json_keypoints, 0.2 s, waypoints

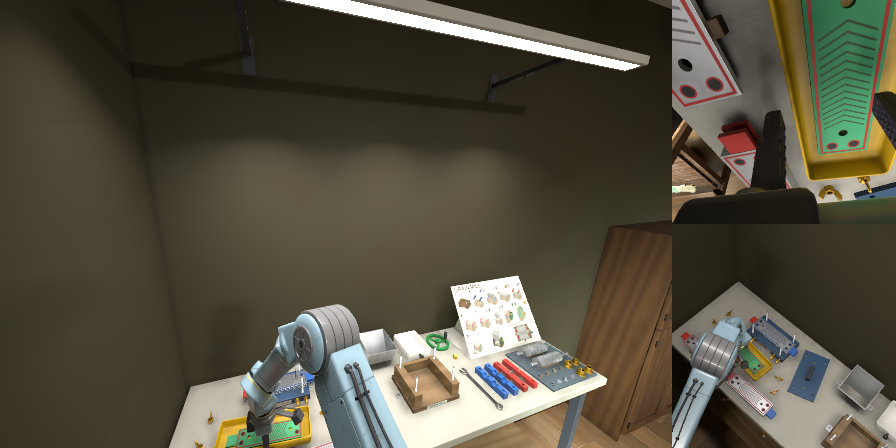R 552 206 54, 0 -1 -100, 100 -8 0, 59. Base. Camera 30 158 773, 94 -27 -21, -28 -96 0
{"arm": {"points": [552.9, 206.5, 174.4, 513.0, 208.7, 54.6, 591.9, 202.7, 54.3]}, "base": [0.0, 0.0, 0.000]}

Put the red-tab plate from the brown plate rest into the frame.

{"arm": {"points": [514.5, 242.2, 174.8, 469.0, 243.5, 54.9, 559.1, 239.3, 54.6]}}
